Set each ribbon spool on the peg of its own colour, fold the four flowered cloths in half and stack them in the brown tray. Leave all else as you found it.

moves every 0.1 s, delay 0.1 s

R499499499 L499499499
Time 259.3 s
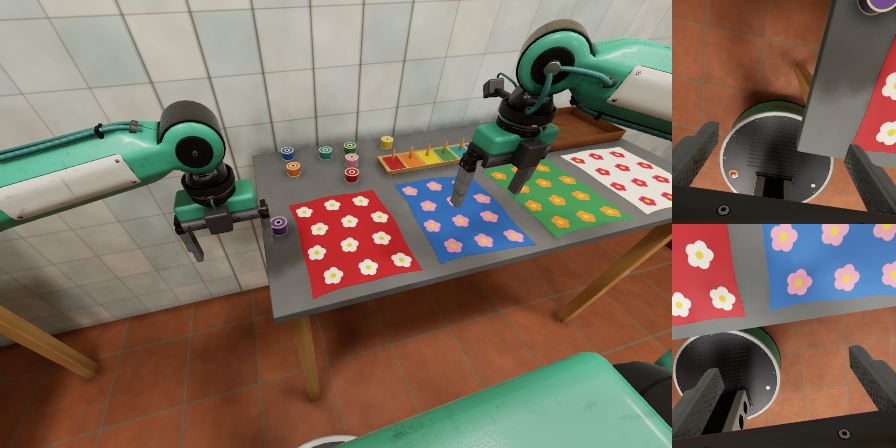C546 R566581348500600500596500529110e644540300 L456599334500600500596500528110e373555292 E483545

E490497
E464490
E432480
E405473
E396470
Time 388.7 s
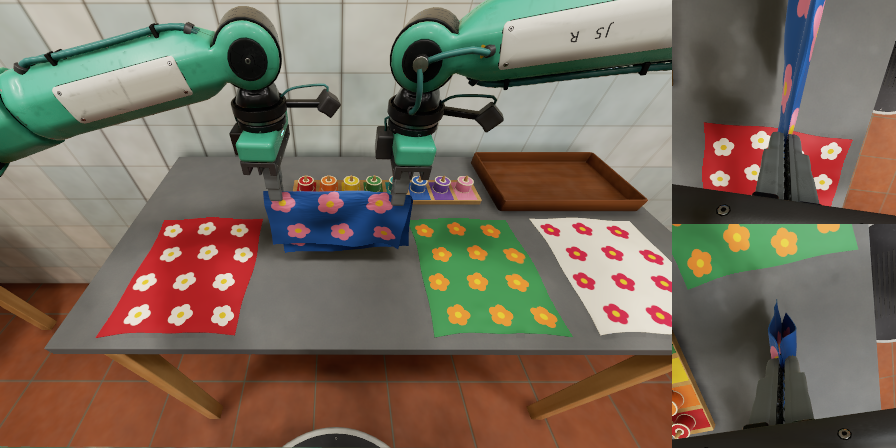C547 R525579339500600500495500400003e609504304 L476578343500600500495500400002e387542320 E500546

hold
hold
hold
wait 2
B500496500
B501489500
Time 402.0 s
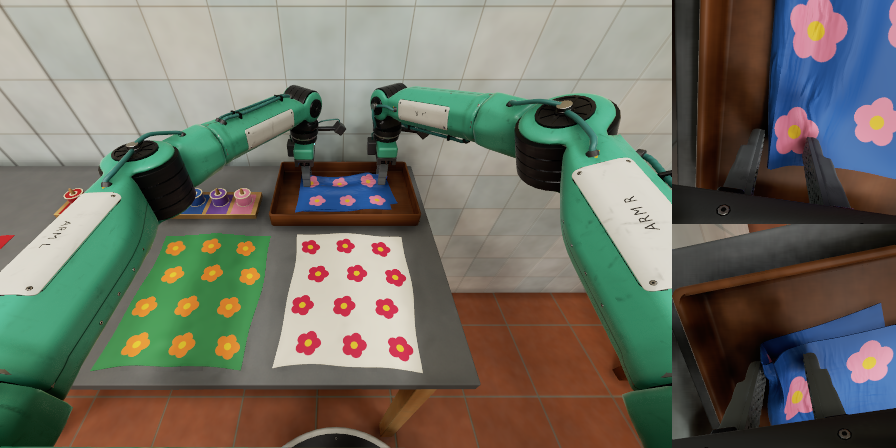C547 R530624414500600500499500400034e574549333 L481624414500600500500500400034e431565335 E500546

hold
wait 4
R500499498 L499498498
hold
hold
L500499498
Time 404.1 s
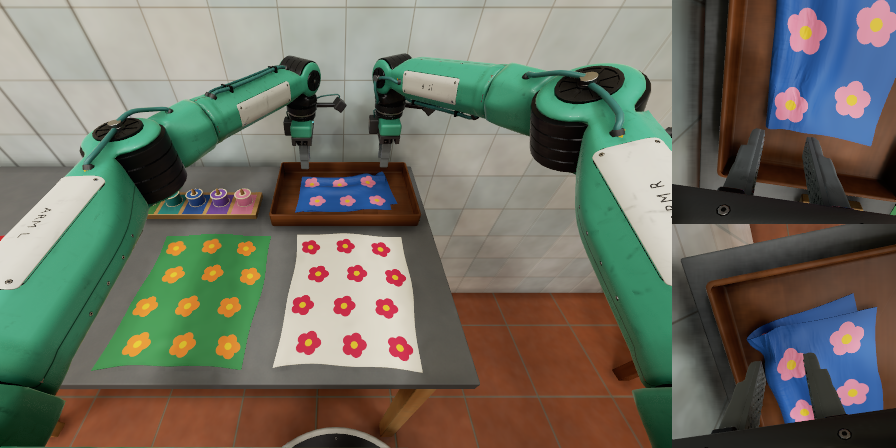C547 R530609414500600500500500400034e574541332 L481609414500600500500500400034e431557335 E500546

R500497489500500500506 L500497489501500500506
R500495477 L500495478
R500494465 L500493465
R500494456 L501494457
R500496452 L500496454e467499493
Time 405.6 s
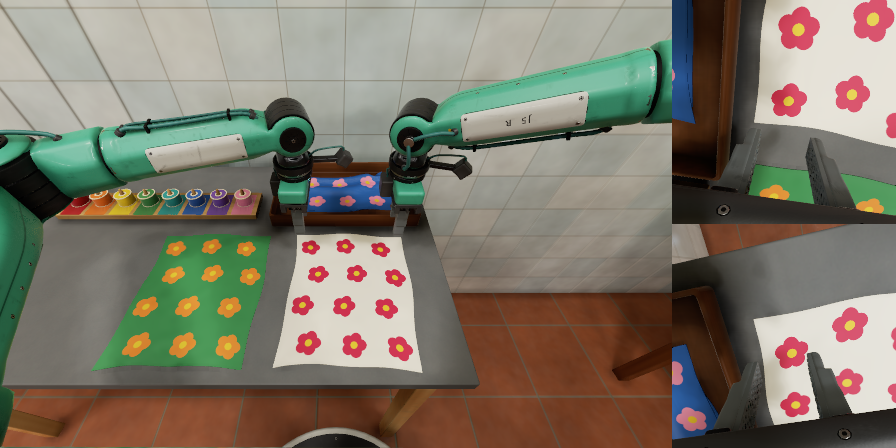C547 R531610351500600501498501400040e609519314 L482609352500600501498501400040e393558325 E500546

R500510454 L501510454e491505496
R500516456e503501498 L501516456e494506497
R500519459e500501500 L501520459
R500518467 L500518467
R499513477 L500513477
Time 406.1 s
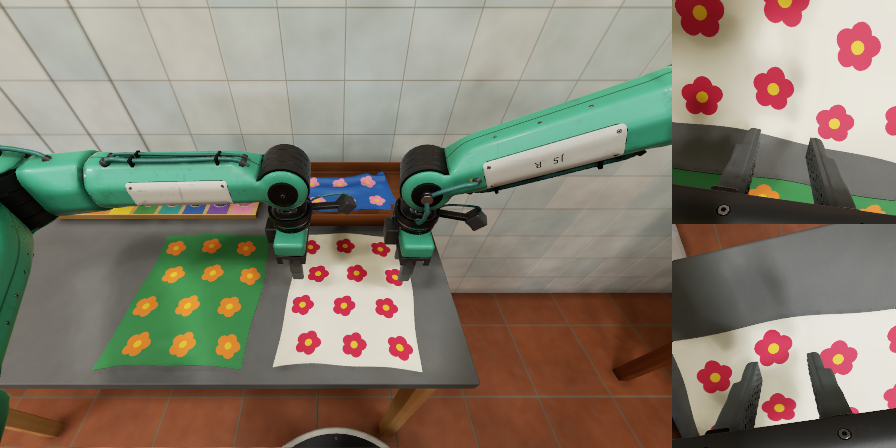C547 R531618328500600500498500400040e611518312 L482618330500600501498501400040e390562324 E500546

R500507487 L500507488
R500502495 L500502495
hold
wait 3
L500500500
R500500500
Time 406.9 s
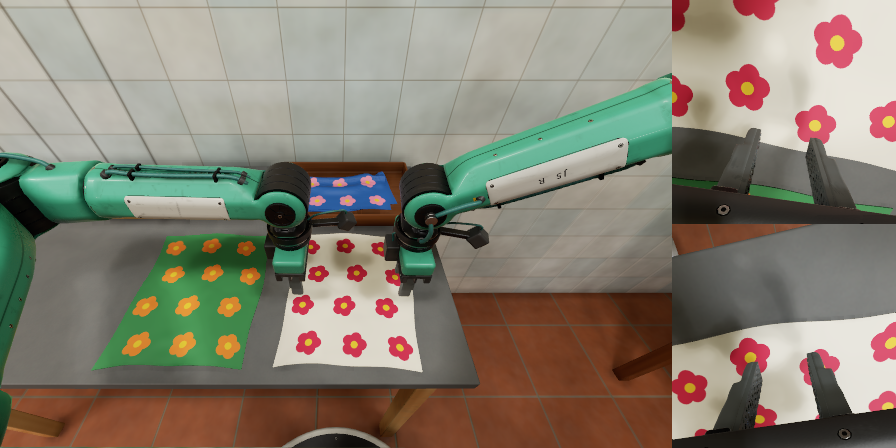C547 R531620326500600500498500400040e611519313 L482620328500600500498500400040e390563323 E500546

hold
hold
hold
R500506498 L500505499
R500512498 L499512499
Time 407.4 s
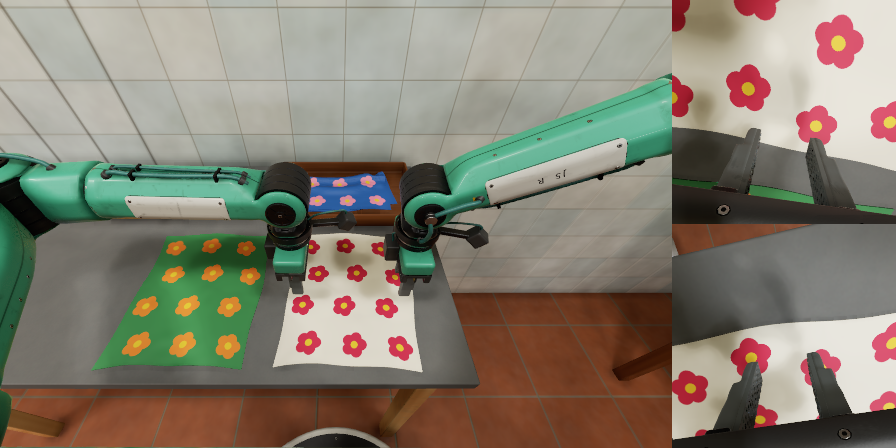C547 R531621326500600500498500400040e611520313 L482621328500600500498500400040e390564324 E500546

R500516498 L499515499
R500515499e500515507 L500514499
R500512499e504518506 L500511499
R501509499e504517505 L500509499
R500507499e502511504 L500506499
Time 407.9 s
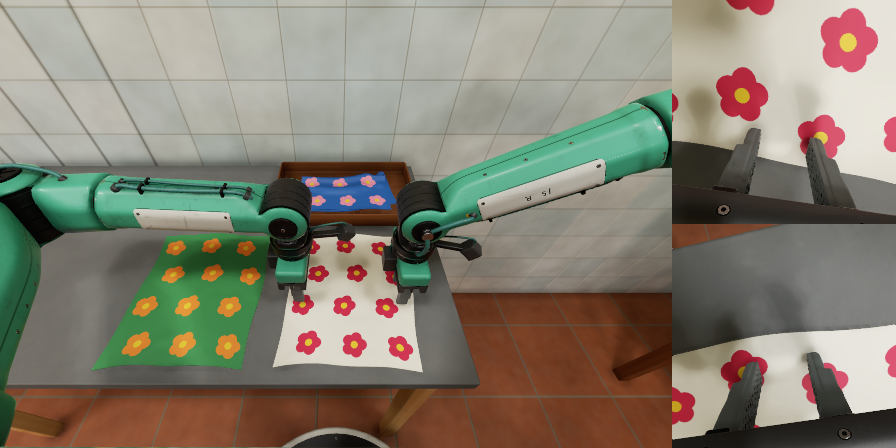C547 R531628326500600500498500400040e611527316 L482628328500600500498500400040e389568323 E500546

R500504499 L500504499
R500502499 L500502499
hold
hold
R500502499500500500493 L500501499500501500493
hold
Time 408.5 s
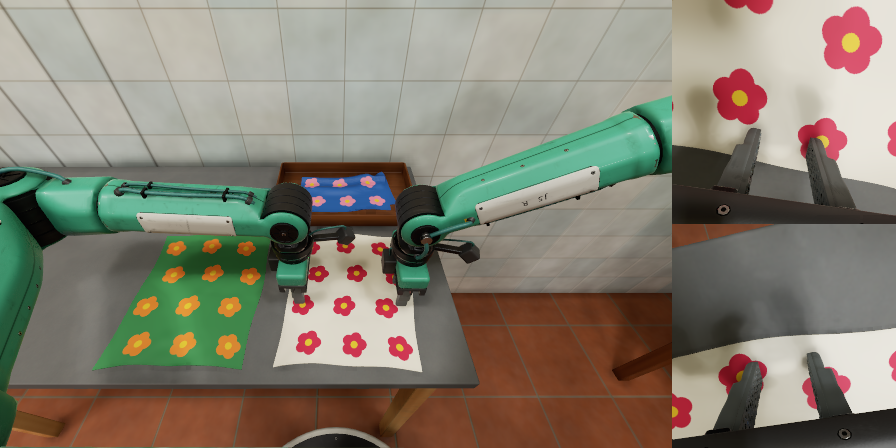C547 R531629326501600500498500400034e611528317 L482629328500600500497500400035e390568323 E500546

hold
L500502499500500500497
hold
hold
R500502500500500500492 L500502500500500499495
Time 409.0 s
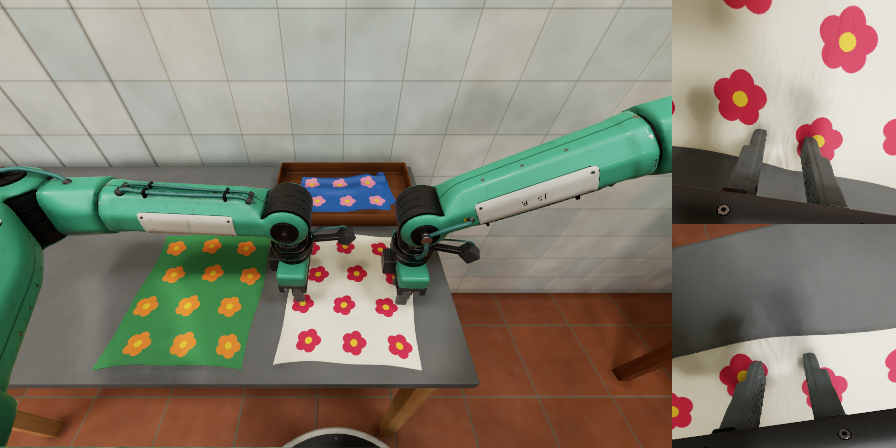C547 R531629326501600500498500400033e611528317 L482629328500600500497500400031e390568324 E500546

hold
hold
L499502500501500500500
R500502499501500500494 L499502500501500500493
hold
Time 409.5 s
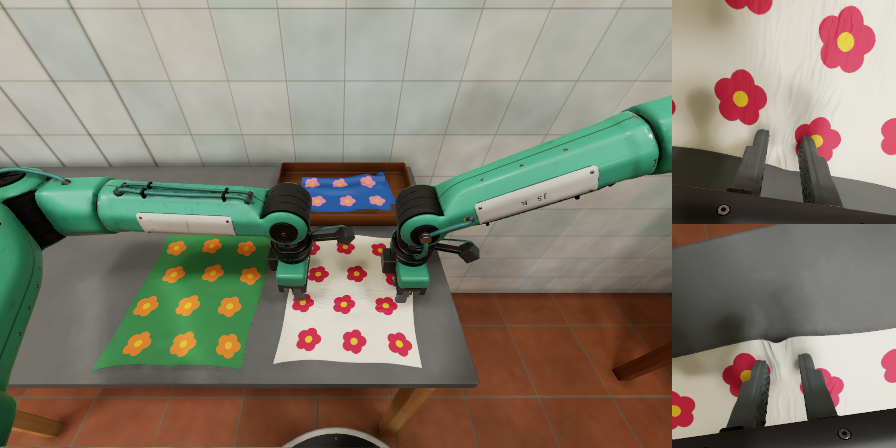C546 R531629326501600500498500400020e611528317 L482629328500600500497500400020e389569323 E500546

R500502500500500500497 L500502500
R500502500500500500490
R500502500500500500496 L500502500500500500494
hold
hold
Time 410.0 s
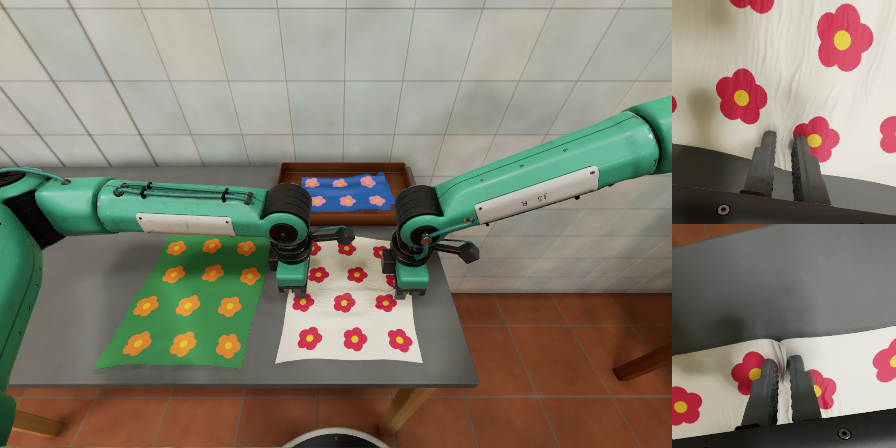C547 R531629327501600500498500400014e611528317 L482629328500600500497500400015e390569324 E500546

hold
R501502499500500500493 L500502500500500500493
R501502499500500500493 L500502500500500500493
R501502500500500500495 L500502500501500500495
hold
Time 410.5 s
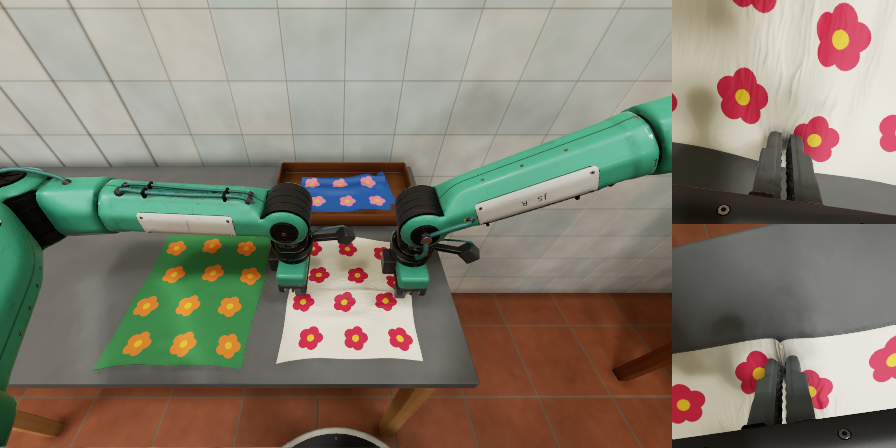C547 R531629326501600500498500400005e611528317 L482629328500600500497500400000e390568324 E500546

L500502500500500500500
hold
hold
hold
L499497500
L499493501500500500540
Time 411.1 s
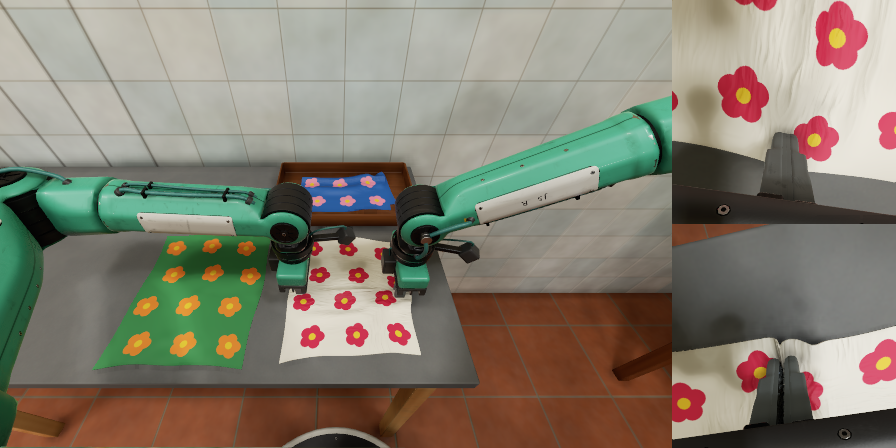C547 R531629326500600500498500400002e611528317 L482629328500600500497500400000e390568324 E500546

L500492501500500500540
L501495501500500500538
hold
L500499501
L500503500
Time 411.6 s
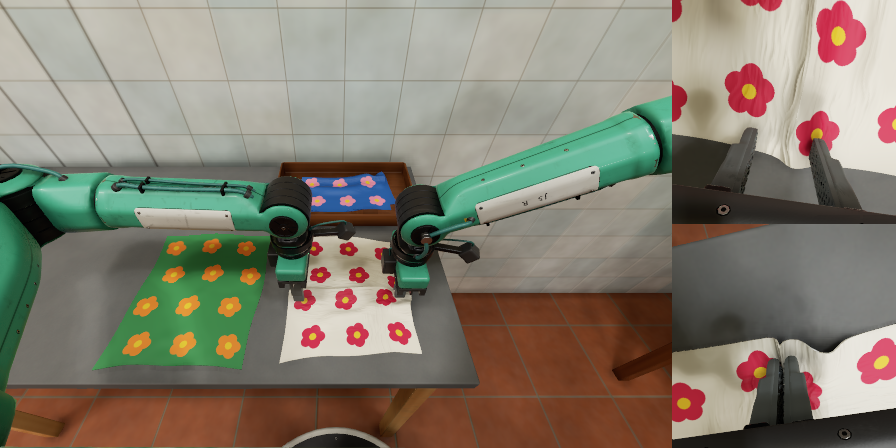C547 R531629326500600500498500400002e611528317 L482626329500600500497500400046e390567323 E500546

L500507500
L500508499
L500505499
L500503499
hold
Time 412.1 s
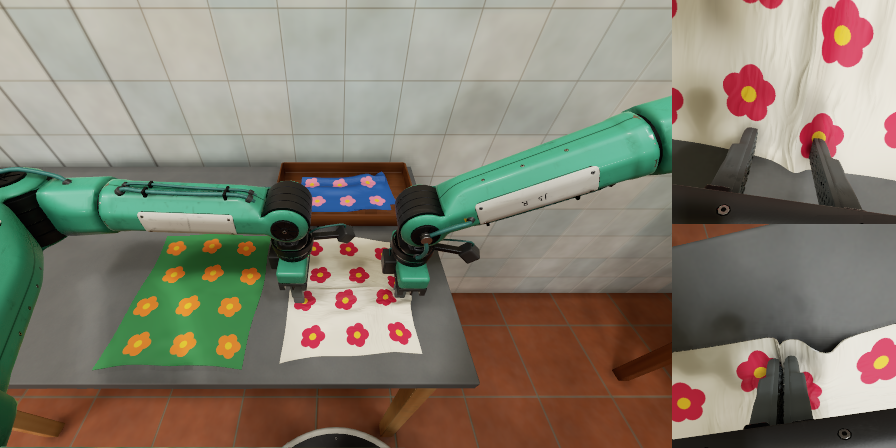C547 R531629326500600500498500400002e611528317 L482629330500600500497500400046e390569323 E500546

hold
L500503499500500500494
hold
hold
hold
L500503499501500500493
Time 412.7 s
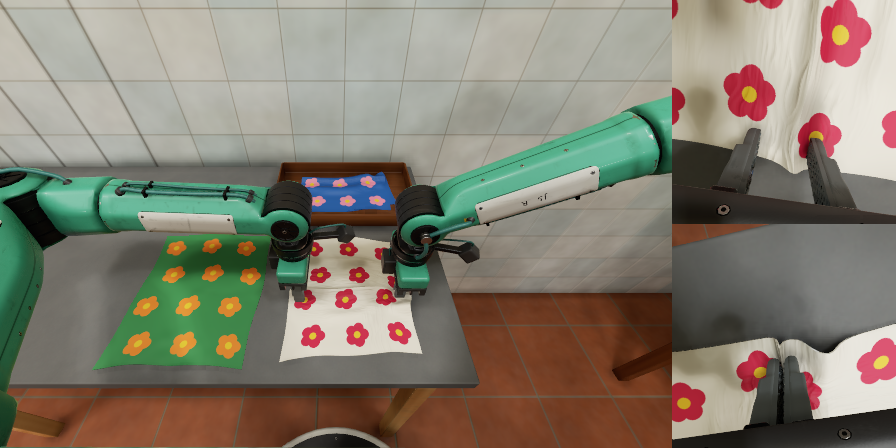C547 R531629326500600500498500400002e611528317 L482629329500600500497500400041e390569324 E500546

hold
hold
hold
L500503500500500500494
hold
L500503500
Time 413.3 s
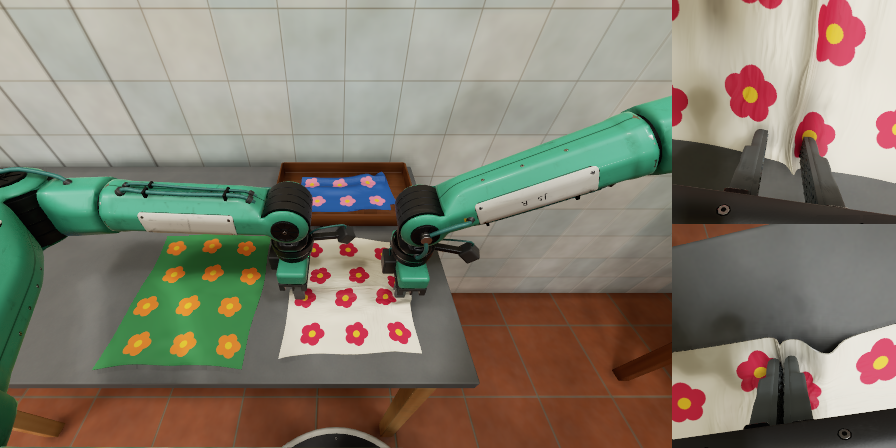C546 R531629327500600500498500400002e611528317 L482629329500600500497500400029e390569324 E500546

hold
L500503500500500500493
hold
hold
hold
L500503500501500499493
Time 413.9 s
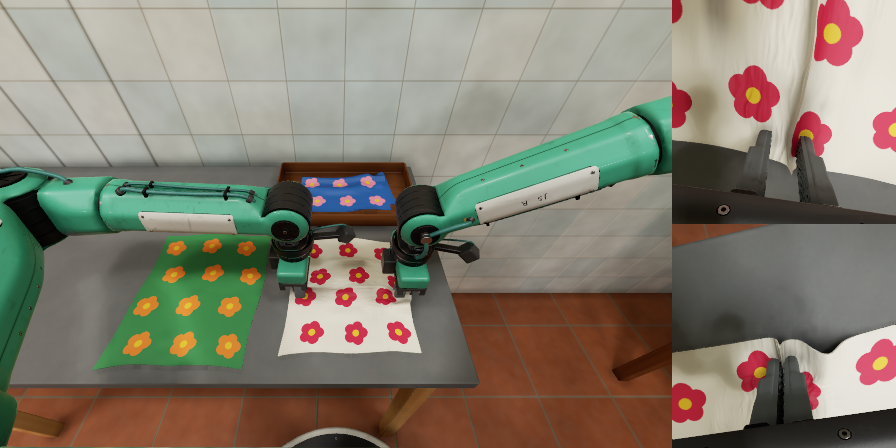C546 R531629326500600500498500400002e611528317 L482629329500600500497500400022e390569324 E500546

hold
L500503500500500500500
hold
L500503500500500500492
L500503499500500500492
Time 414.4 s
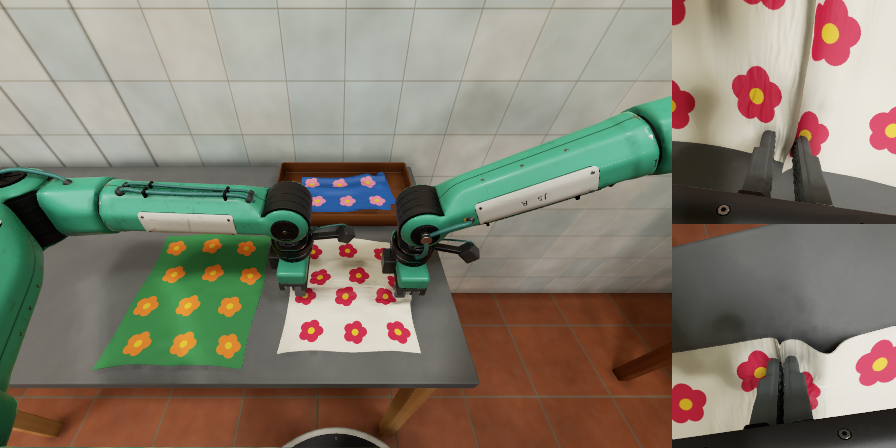C546 R531629326500600500498500400002e611528317 L482629329500600500497500400009e390569324 E500546

hold
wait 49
R500498500 L500499501
R500494500 L500494501
R500487499 L500487500501500500495
R500480498 L499480498
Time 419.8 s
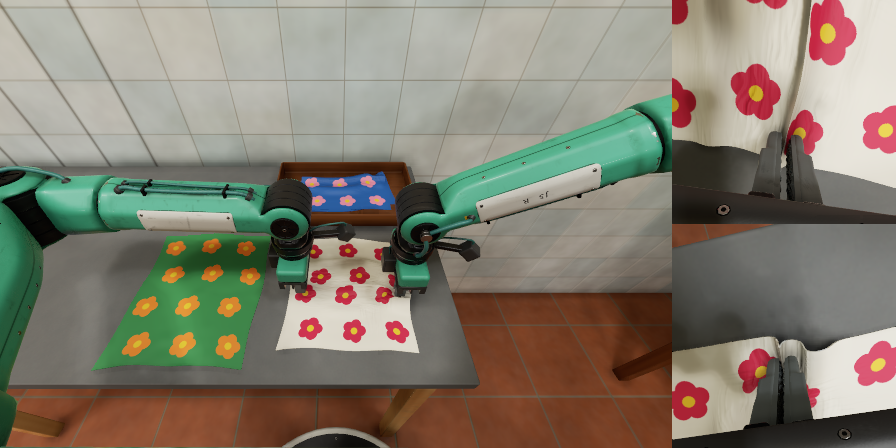C547 R531625326501600500498500400002e612526315 L482625329500600500497500400002e390567323 E500546

R500475498 L500476498e500485501
R500472499 L500472500e500483501
R500471500 L500471500e500483501
R500470500500501500500 L500470500
R500470499 L500471499
